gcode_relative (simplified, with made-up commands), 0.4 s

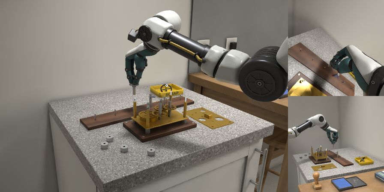R 627 -415 997, 9 -4 -100, 93 -35 10, 0, tips 14 40 124, 24 54 125, 6 53 125, -10 41 59, -21 41 53. Base. Camera 200 306 1227, 45 -83 -32, -88 -48 0

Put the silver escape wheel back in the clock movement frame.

G91 G1 X-70.6 Y-8.0 Z32.1 A0.4 B-0.3 C6.3 S0.0
